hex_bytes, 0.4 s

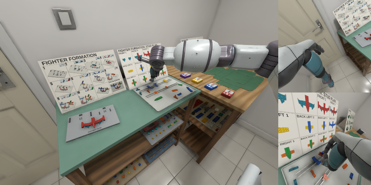R 103 371 676, -9 99 11, 41 -7 91, 0, tips 24 48 133, 28 67 136, 9 54 84. L -489 205 24, 0 100 0, 55 0 -83, 119, tips 22 14 152, 30 -130 154, 6 -130 154. Base. Head -34 36. Camera 449, 0 58 81, 100 0 0

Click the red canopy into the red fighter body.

94D54B80D89C84435CFF0800800800800800800800800800800800800800800800000800800800800800800800800800800800800800800
